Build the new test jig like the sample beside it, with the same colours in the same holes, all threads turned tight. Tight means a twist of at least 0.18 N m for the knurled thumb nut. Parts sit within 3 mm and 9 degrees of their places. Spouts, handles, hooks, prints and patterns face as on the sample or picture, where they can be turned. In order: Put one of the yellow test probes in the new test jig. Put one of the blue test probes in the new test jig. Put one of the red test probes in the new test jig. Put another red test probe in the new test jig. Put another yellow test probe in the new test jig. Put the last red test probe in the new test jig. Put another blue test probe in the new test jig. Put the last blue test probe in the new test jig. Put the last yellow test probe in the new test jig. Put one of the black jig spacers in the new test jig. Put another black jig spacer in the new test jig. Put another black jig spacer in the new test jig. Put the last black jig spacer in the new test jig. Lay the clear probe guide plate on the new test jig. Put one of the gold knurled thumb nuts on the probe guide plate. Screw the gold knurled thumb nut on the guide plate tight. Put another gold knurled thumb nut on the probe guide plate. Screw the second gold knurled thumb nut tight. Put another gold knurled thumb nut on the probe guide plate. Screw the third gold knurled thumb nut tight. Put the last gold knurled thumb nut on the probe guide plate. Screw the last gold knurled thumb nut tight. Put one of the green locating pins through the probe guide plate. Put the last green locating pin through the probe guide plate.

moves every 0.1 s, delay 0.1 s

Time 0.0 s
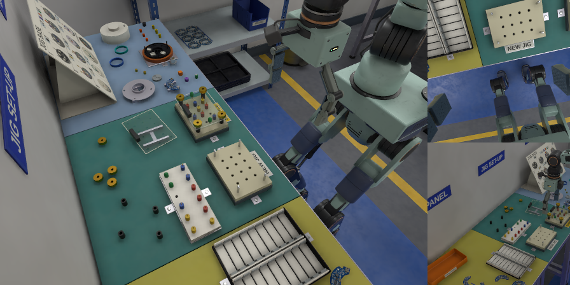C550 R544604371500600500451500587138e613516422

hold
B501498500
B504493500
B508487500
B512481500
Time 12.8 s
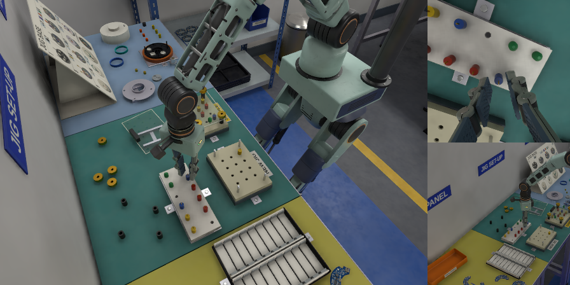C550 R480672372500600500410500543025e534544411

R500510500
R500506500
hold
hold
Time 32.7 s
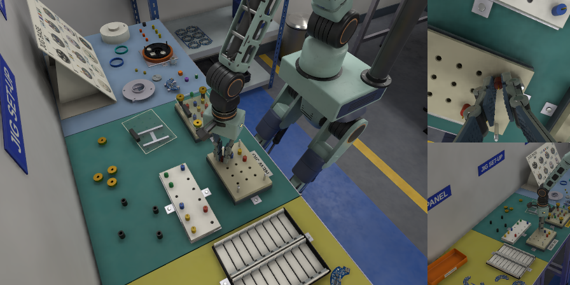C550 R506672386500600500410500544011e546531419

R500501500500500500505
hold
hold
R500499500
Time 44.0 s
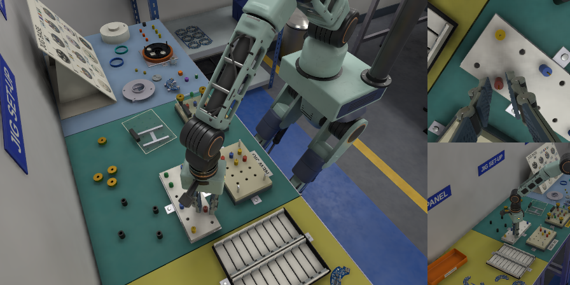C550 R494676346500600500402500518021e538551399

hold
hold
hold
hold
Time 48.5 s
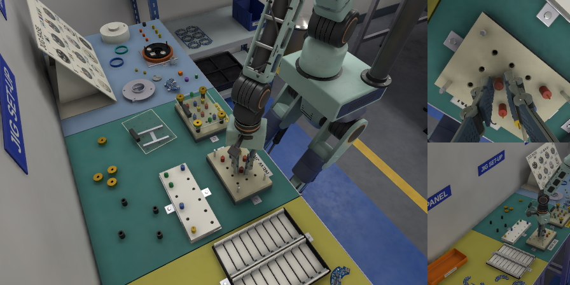C550 R520673376500600500402500518016e551531415

R500498500
R500490500
R498482500500501500508
R486478501500503500500
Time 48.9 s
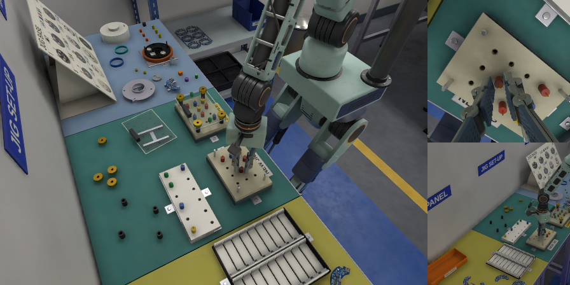C550 R520670376500600500402500518016e552530416

R472480503500505500500
R458489505500507500500
R451497506500508500500
R447501506500509499500e477514495
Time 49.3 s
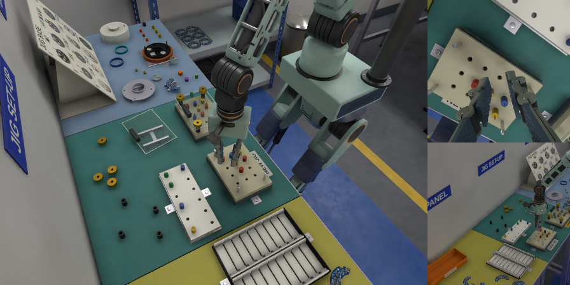C550 R506663378500600500403500526025e551529420

R447501506500509500500
R448502506500509501500
R451504506500509501500
R466510504500506500500
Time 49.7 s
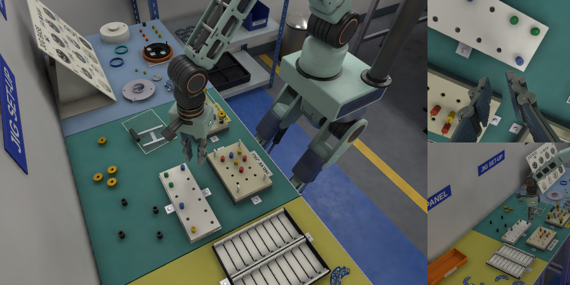C550 R484663380500600500408500539025e540536418

R483516502500503501500
R494512501
R498505500
R500501500
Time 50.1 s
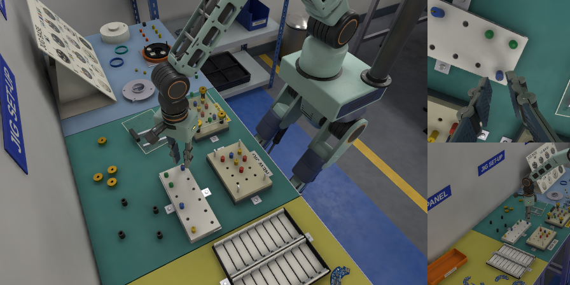C550 R476668381500600500410500543025e533542416

hold
hold
hold
R500507500
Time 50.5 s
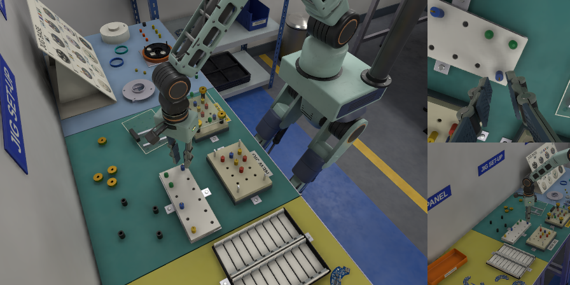C550 R476669381500600500410500543025e533541416

R499514500
R499517501
R500515500
R501509500
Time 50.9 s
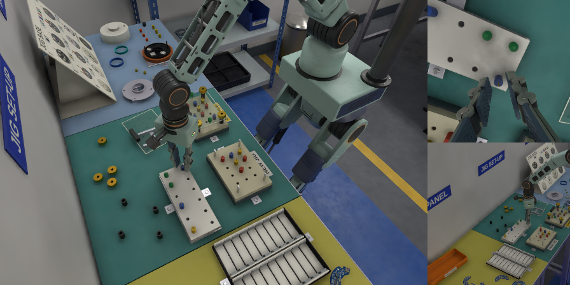C550 R476674381500600500410500543025e531544415

hold
hold
R499499500500500500475
hold
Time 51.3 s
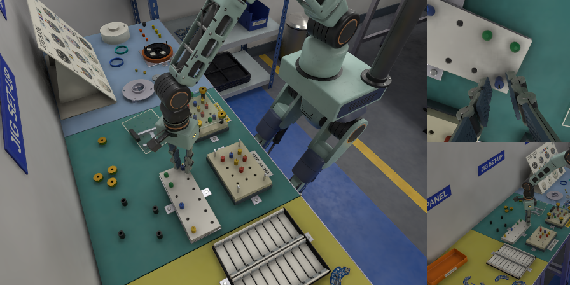C550 R476676381500600500410500543025e531545414

hold
hold
hold
hold
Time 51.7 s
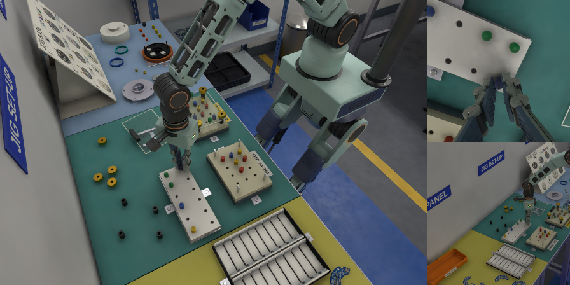C550 R476675381500600500410500543012e530545414

hold
hold
R500493500
R500484500
R500472500
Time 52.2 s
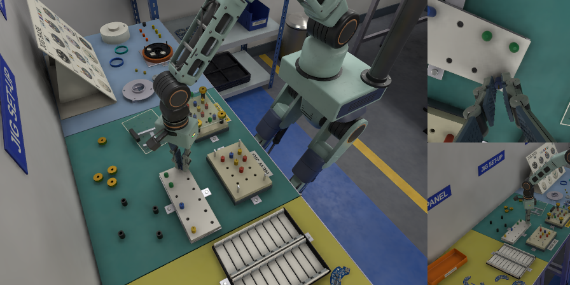C550 R476673381500600500410500543011e531544414

R503464500
R516466498
R532474495
R544486492
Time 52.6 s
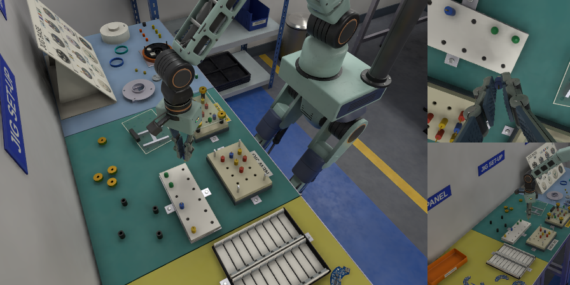C550 R481660381499600500410500543011e537537418

R550495492
R552500492
R552500492
R553500492
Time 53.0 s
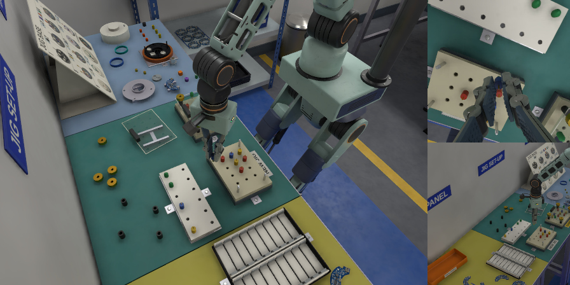C550 R502657377499600500410499543011e550529420

R552501492
R551504491
R547508492
R530514495
